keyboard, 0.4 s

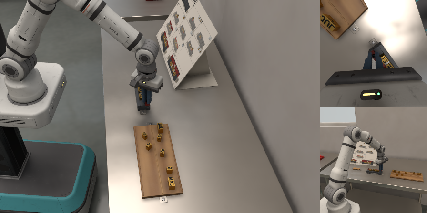R -26 910 972, 0 100 0, -91 0 41, 9. Base. Camera 955, 2 70 72, 100 -3 0

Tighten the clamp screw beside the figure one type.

> e45 x9
